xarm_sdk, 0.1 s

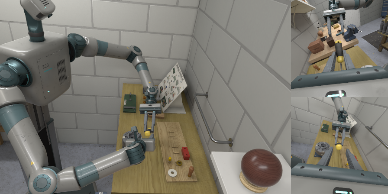R 615 45 266, -10 89 -44, 95 22 21, 55. L 598 148 219, 29 -88 -39, -95 -22 -21, 30. Camera 842 -751 1043, -25 80 -54, 93 35 8
right.set_servo_cartesian([615.0, 45.2, 266.0, 154.5, -60.6, 125.3])
right.set_gripper_position(364)
left.set_servo_cartesian([598.2, 148.5, 218.7, -152.2, -63.9, -102.3])
left.set_gripper_position(197)

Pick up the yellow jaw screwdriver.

right.set_servo_cartesian([615.0, 45.0, 266.1, 154.6, -60.6, 125.2])
left.set_servo_cartesian([603.6, 144.9, 223.5, -151.2, -64.1, -103.7])
left.set_gripper_position(132)
